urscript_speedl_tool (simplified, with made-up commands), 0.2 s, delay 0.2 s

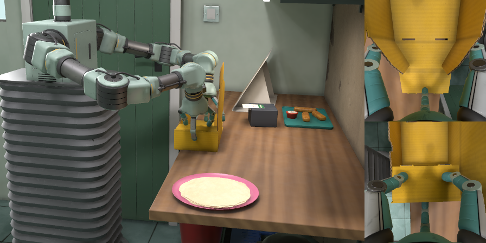R 59 479 1590, 9 88 47, 78 23 -58, 79, tips 0 -48 147, 41 23 146, -42 24 147. L 99 519 1848, -4 95 -30, -93 -14 -34, 142, tips 0 90 142, 77 -46 142, -74 -44 144. Base. Camera 558, 0 28 96, 100 -2 0

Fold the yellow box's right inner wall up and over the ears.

right: speedl(in_tool([0.000, 0.000, -0.023, 0.17, 0.37, 0.01]), a=5)
right: rq_move(111)
right: set_thumb([0.000, 0.000, 0.000])
right: set_index([0.000, 0.000, 0.000])
right: set_middle([0.000, 0.000, 0.000])
left: speedl(in_tool([-0.005, 0.002, -0.002, 0.00, 0.00, 0.00]), a=5)
left: rq_move(8)
left: set_thumb([0.000, 0.000, 0.000])
left: set_index([0.000, 0.000, 0.000])
left: set_middle([0.000, 0.000, 0.000])
set_base([0.000, 0.000, 0.00])
